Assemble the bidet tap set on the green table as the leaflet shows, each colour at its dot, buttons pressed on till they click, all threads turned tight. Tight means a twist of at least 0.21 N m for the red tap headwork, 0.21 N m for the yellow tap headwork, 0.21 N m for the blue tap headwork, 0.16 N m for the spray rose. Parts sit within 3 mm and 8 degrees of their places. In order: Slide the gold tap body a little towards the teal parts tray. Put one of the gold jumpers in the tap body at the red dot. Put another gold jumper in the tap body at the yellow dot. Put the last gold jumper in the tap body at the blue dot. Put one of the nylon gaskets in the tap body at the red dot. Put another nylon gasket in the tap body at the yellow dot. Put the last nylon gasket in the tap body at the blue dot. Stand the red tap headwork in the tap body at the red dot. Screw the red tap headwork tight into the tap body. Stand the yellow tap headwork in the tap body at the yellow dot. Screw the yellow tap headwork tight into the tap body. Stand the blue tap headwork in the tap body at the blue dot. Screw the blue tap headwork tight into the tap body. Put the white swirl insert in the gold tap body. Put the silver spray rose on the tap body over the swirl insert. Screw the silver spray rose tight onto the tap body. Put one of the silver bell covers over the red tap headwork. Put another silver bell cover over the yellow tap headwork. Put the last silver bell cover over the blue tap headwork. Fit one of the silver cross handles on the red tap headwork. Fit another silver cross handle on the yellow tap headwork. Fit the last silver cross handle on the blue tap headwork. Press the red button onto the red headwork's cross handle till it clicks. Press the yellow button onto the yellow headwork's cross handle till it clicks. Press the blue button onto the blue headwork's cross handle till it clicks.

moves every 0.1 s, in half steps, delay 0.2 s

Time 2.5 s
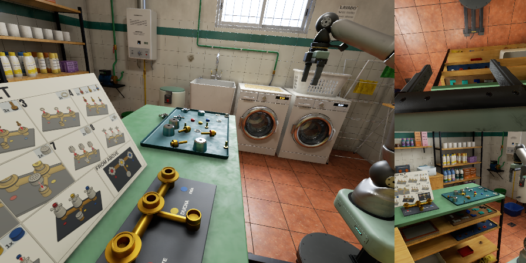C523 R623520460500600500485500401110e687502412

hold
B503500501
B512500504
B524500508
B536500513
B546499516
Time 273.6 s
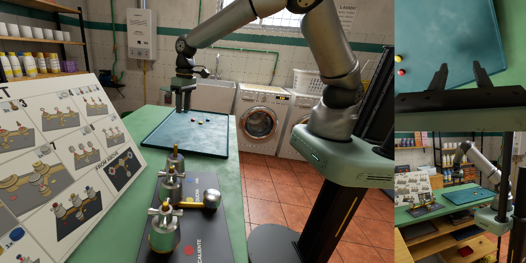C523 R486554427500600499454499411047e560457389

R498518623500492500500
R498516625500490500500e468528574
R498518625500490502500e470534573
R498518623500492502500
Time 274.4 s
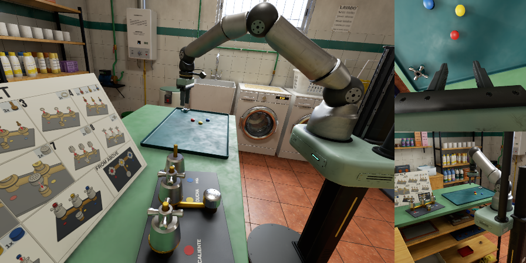C523 R484562486501600499467500405047e546473428

R500518602500492500500
R499518580502492500500
R498522551502492502500e497542537
R498522529500494502500
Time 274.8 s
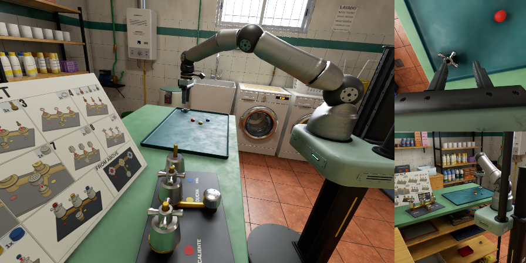C523 R484566508501600500474500404047e545485446

R498514511500496500500
R501504504
hold
hold
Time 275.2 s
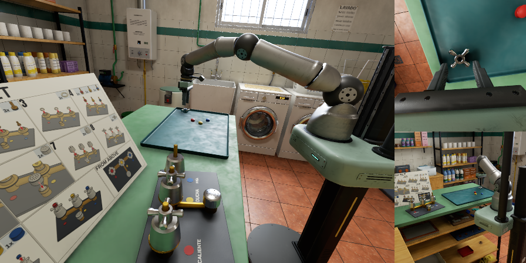C523 R484569512500600500477500403047e545490449

R500532500
R500562502
R502556502
R502530500
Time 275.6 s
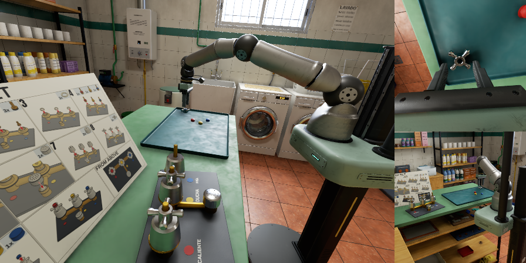C523 R484576513501600500477500403047e544493450

R500514498
R498510500
hold
hold
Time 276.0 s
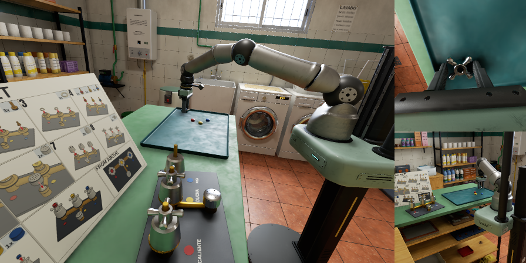C523 R484581513500600500477500403047e543495450

R500498500500500502460
R500500500500500500460
R500500500500500500467
hold
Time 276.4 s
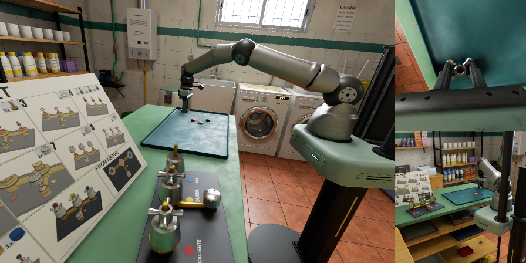C523 R484581513500600500477500403031e543495450

hold
hold
R501482475500504500500
R502466447500508500500
R501462412500510500500
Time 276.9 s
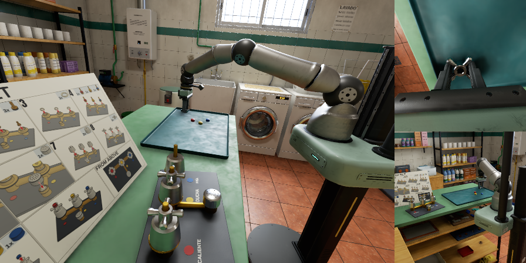C523 R484581513500600500477500403031e543495450

R502470387500510498500e498434405
R502474373500508498500e502438396
R501474371500510500500
R503476373500510500500
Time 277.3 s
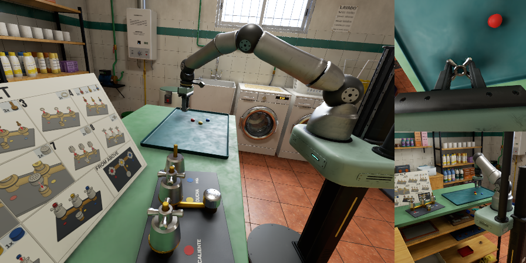C523 R485573491500600500469500405031e543478429

R503474371500510498500
R501474371500510498500
R502476373500512498500e526468415
R501476371500512500500e530474415
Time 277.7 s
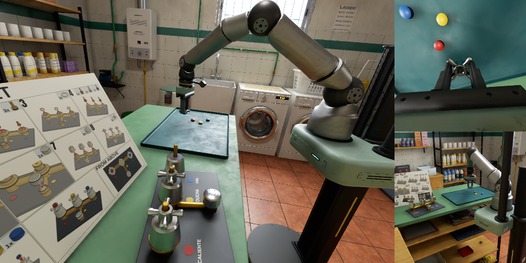C523 R485568463500600500462500407031e548467409

R501476371500510500500e534476422
R502474373498510500500e535478428
R502474373498512500500
R503476371500512498500
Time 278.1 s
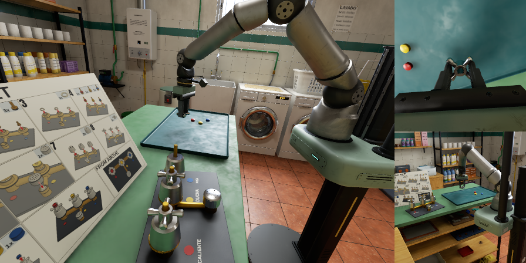C523 R486563434500600500454500411031e556461391

R501476371500510498500
R502476373500510500500
R502476373500512500500e535500438
R501476371500512500500e533506440
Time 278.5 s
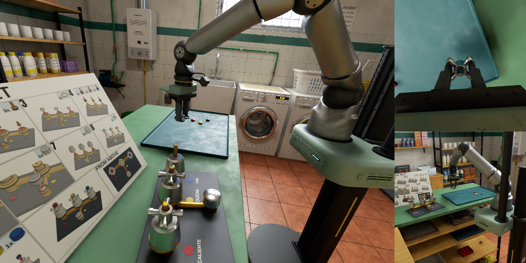C523 R486558409500600500448500415031e562459381

R501476371500510500500e530506447
R502476375498510500500e527508452
R502478377498510500500e522514455
R501482392500508500500
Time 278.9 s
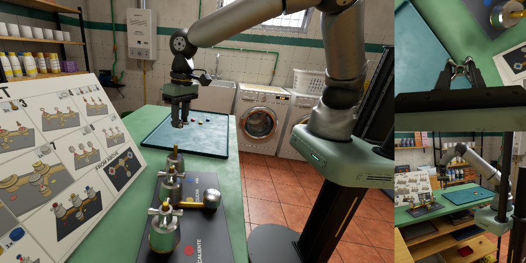C523 R487552381500600501440500420031e570459368

R501490412500508500500
R501504441498510500500
R501512463498508500500
R501510484500504500500
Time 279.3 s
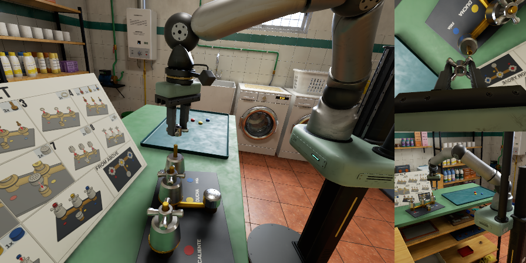C523 R487549355500600500434500425031e574463358

hold
hold
hold
hold
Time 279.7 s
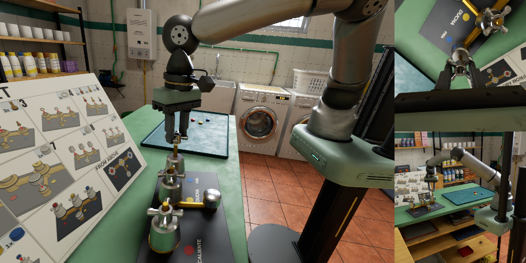C523 R488551352500600500432500427031e574464357

R498506500
R498512500
R498512500
R500510500
R500512500
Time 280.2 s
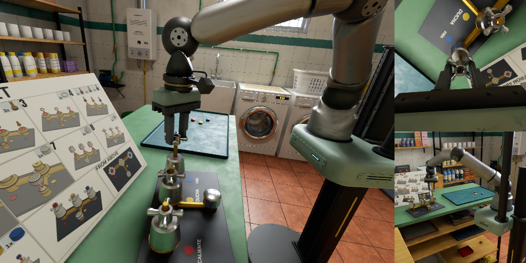C523 R487552352500600500432500427031e573465357

R500516500
R500524502
R500528500
R500524500
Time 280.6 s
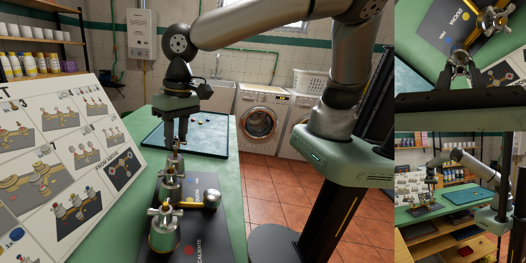C523 R487555352500600500432500427031e573466357

R500518500
R500512500
R500508500
hold
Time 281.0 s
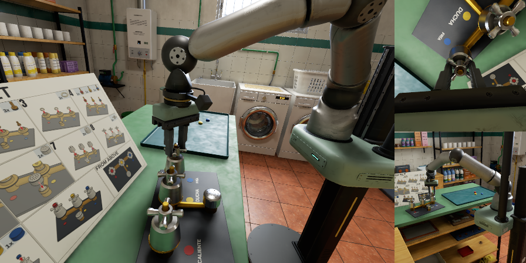C523 R487560352500600500432500427031e571468356

hold
R500502500500500500513
hold
hold
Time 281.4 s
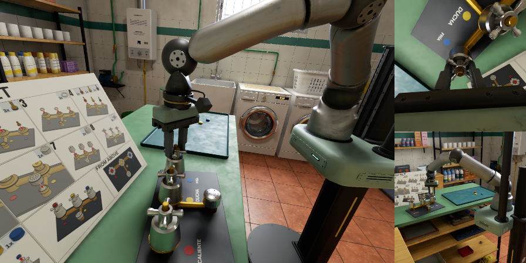C523 R487561352500600500432500427031e571468356

hold
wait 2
R500472500
R501440506500500500490e513480506
R502422532
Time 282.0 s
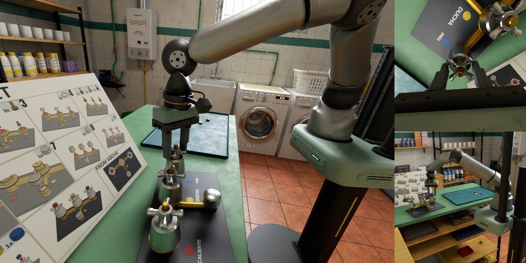C523 R487561352500600500432500427044e571468356

R504424560
R506450593
R510482614
R509508620e491476538
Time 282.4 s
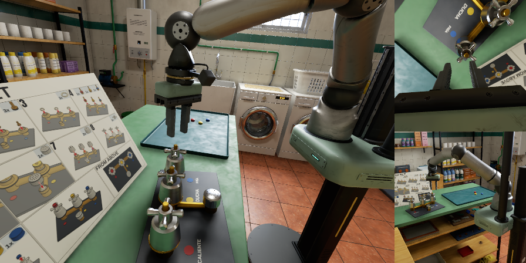C523 R488545362499600500432499427034e575459363

R509520620e483486536
R509526620e479492541
R510524622e476494543
R509524620
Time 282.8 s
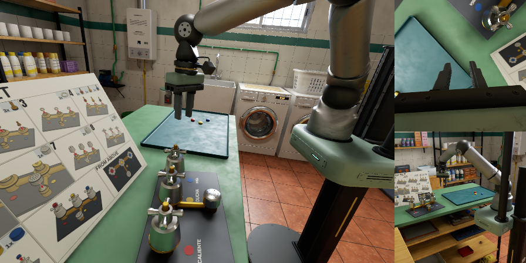C523 R490546385500600500432499427034e573455369

R509526618
R509526620
R509524620
R509526620e463516552
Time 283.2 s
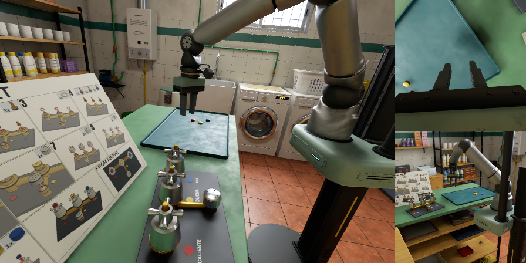C523 R492553415500600500432499427034e565454383

R509526620
R509524618
R511524620
R511526618
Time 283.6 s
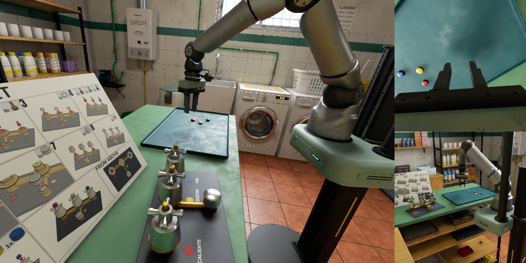C523 R494558442500600500432500427034e557458396

R509526617e466532566
R507524598
R506524574
R503526548
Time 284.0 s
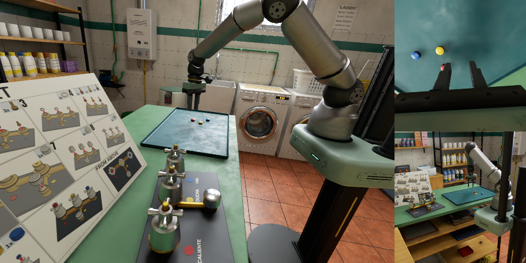C523 R496563465500600500432500427034e552462408

R501524528
R502514510
R500504502
hold
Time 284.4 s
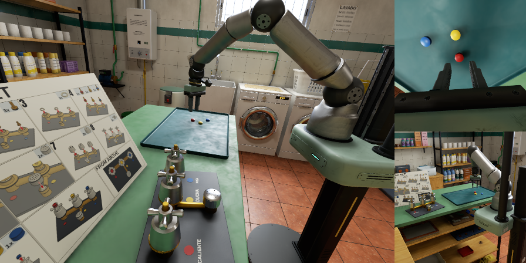C523 R497569477500600500432500427034e548467416

hold
R500518500
R498536500
R498544500
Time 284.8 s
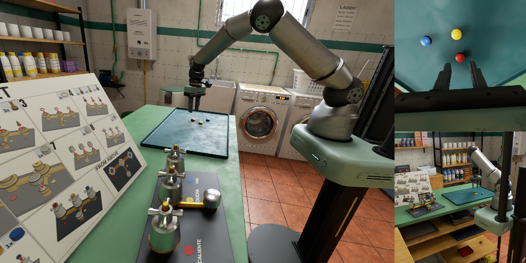C523 R497570477499600500432500427034e548467416

R500542500
R500532500
R500524500
R500514500
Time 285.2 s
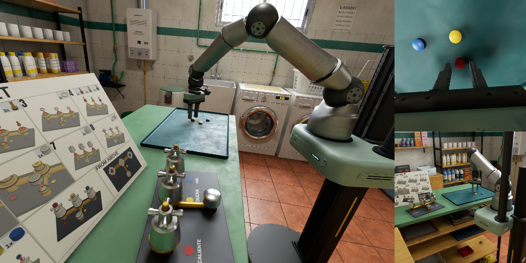C523 R496580477500600500432500427034e545472418

R500508500
hold
hold
R500500500500500500466
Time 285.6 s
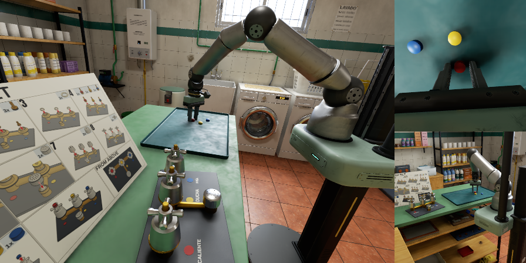C523 R496582477500600500432500427034e544473419

hold
hold
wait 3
R499476484
R499452464500498500500
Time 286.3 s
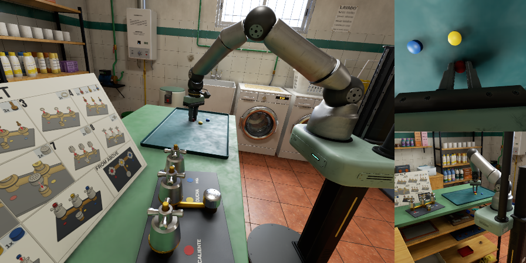C523 R496582477500600500432500427020e544473419

R498448427500496500500e523462440
R494458397500496498500
R492464379
R494468377500498500500
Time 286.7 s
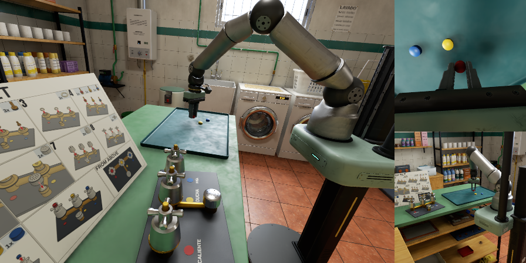C523 R496574469499600500433499426020e548467412

R494472377500496500500
R494472377500496500500e537480428
R494472377500496498500
R494472375500496498500
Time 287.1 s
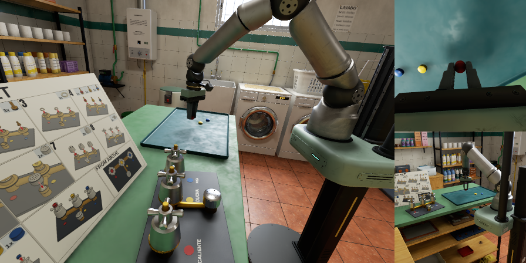C523 R495567442499600500435500424020e556460395

R494472375500496500500
R494472377500496500500
R494472377498496500500e534496446
R492472377498496500500
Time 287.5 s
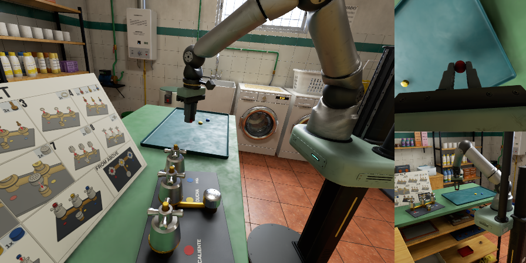C523 R494560414500600501437500422020e565456381

R494474375500496500500
R494474377500496500500
R494472377500496500500
R494472377500496500500e520516457
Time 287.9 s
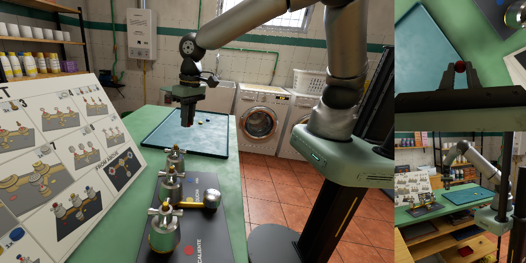C523 R492553383500600500440500420020e574456367

R494474377500496500500e516522456
R494472375498496500500e511524461
R494472375498496500500
R494474377500496500500
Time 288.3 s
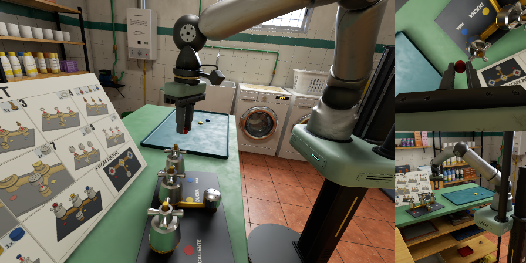C523 R491548359500600501442500419020e577459360

R494474377500496500500
R492478377498496500500
R492490375498496500500
R493508381
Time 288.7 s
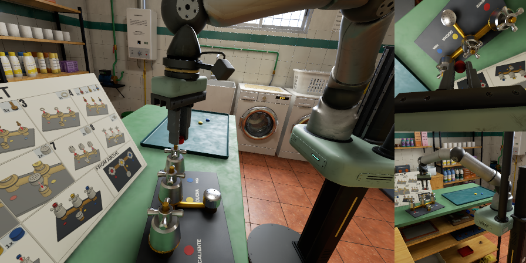C523 R490541328500600501444500417020e575469352

R496532409498496500500
R496548440498496500500
R496548468
R497538486500498500500
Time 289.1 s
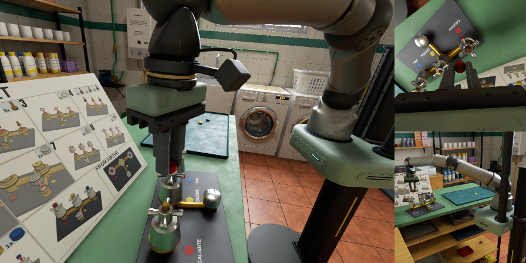C523 R489545305500600501447500415020e568484347

R500520498
hold
hold
hold
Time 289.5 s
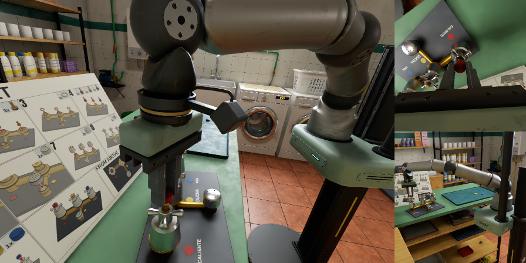C523 R489551302500600501448500415020e567487347

R502506500
R502512500e507504493
R502512500e507506493
R500512500
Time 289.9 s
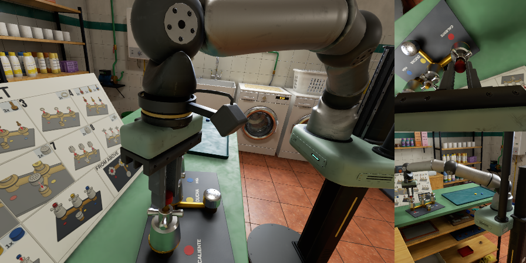C523 R489552302500600500448500415020e568487346

R498512500
R500516500
R500518500
R500514500
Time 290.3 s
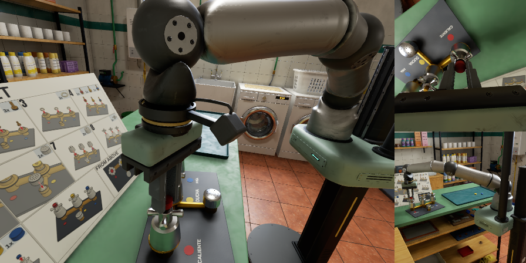C523 R489556302500600501448500415020e568489345

R502518500
R502522500
hold
hold
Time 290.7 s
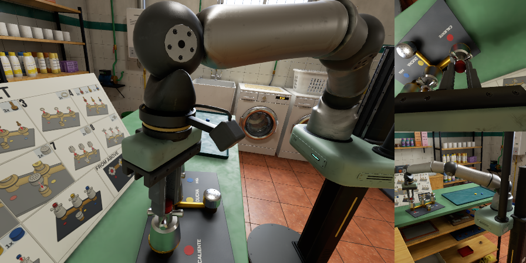C523 R489556302499600500448500415020e568489345

R502516500
R502508500
R502502500
R502498500
R502496500
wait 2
R500500500
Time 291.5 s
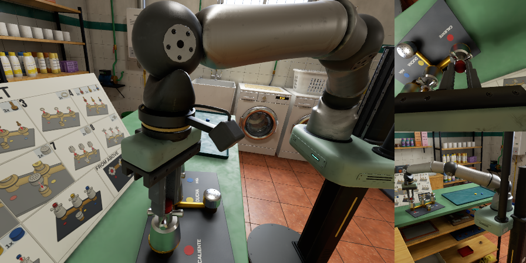C523 R489556302500600500448500415020e568489345

hold
hold
hold
R500500500500500500512
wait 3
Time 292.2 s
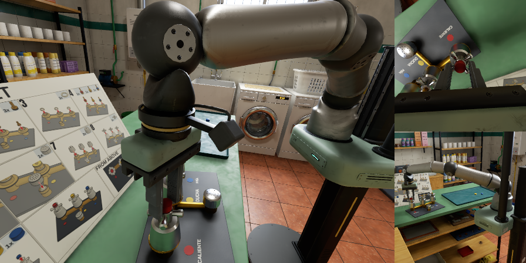C523 R489556302500600500448500415032e568489345

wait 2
R501468504
R503438514500500500503
R508436553
R512456593
R515482619
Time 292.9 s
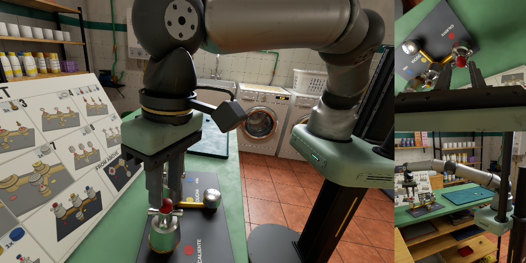C523 R489549304500600500448500415035e569485347

R515506628e534430526
R513518628e524446528
R515518626e515454534
R513518628e507458537
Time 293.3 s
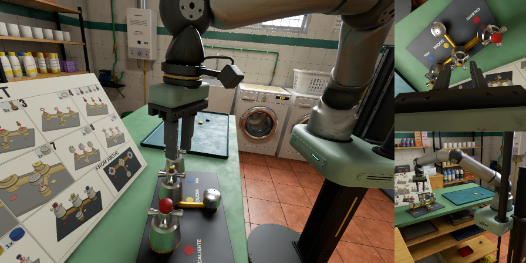C523 R492545331500600500448500415035e578464354

R513518628e501464538
R513520628e496468542
R515520628e492474542
R515518626e488478543
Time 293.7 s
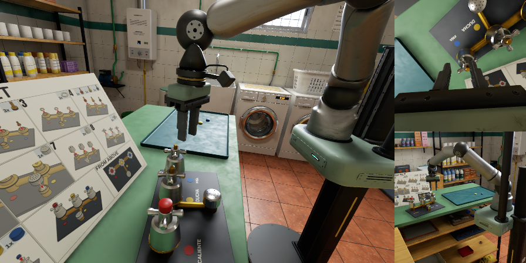C523 R495549360500600500448500415035e579456363

R515518626500500500500e484482544
R513518628
R513520628
R513520628
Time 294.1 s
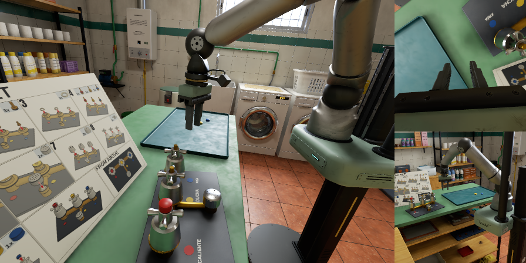C523 R498553388500600500448499415035e575451373

R515520628
R515520628e469504551
R515518626e467510551
R515520626e467510558
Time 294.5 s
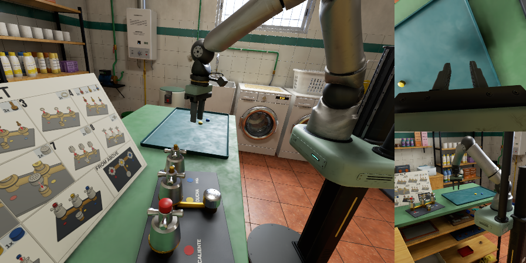C523 R501557413500600500448499415035e571450383

R513520628e463512562
R513518628e464516566
R514520624e466520568
R513520606
